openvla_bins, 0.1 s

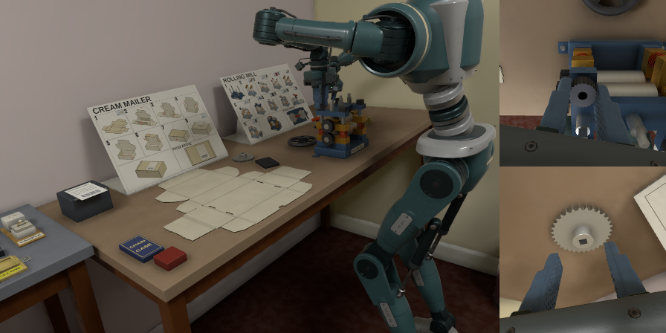R 372 -305 1890, -2 72 69, -96 19 -22, 46. L 251 -219 1373, 10 94 34, 82 -27 50, 25. Base. Camera 471, -10 -93 -34

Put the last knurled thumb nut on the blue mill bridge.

128 128 128 128 128 128 106 128 128 128 133 168 143 2 128 128 128
